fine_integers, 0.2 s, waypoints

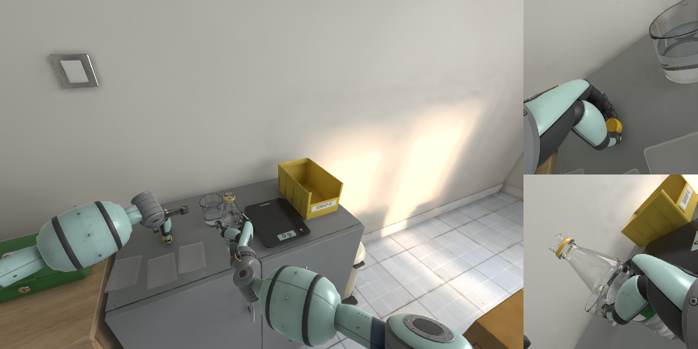R 554 336 98, 28 96 -7, 96 -28 -1, 24, tips 15 31 122, 21 82 126, 4 57 124, -12 69 121. L 495 519 17, -1 0 -100, -67 -75 1, 23, tips 16 -26 124, 23 -63 125, 6 -65 125, -10 -41 59. Camera 132 34 552, 80 33 -50, 38 -92 -1
55351,33595,9800,-14713,-10982,-13726,2378,1482,3083,12246,2101,8250,12639,369,5672,12446,-1217,6922,12065,49467,51915,1683,29277,-11169,-145,2255,1594,-2647,12426,2309,-6277,12504,596,-6527,12521,-1016,-4055,5897

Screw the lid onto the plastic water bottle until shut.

55384,33483,9748,-14695,-10962,-13742,823,1399,3987,12064,2102,8195,12641,411,5098,12270,-1220,6914,12068,49518,51764,2913,29310,-11063,-173,784,1797,-5368,11505,2132,-5029,12098,532,-5164,11925,-1015,-4134,5762
